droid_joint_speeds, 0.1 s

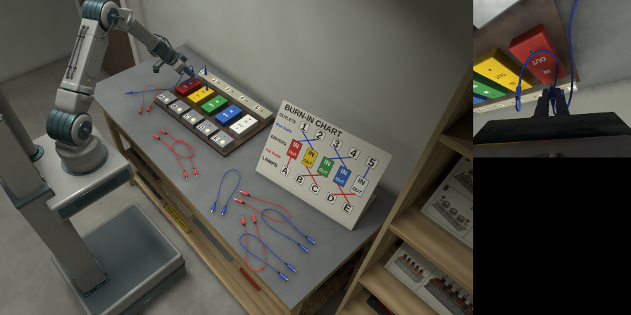R joints -27 45 -5 98 -68 21 104, 677 176 95, 57 -18 -80, 30 95 1, 11. Torso joints 540. Base. Camera -138 -1042 1164, 44 49 -75, 74 -67 -1

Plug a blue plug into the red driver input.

[-0.09, 0.09, -0.12, 0.01, -0.10, -0.10, 0.18, 1.00, 0.000, 0.000, 0.000, 0.00]
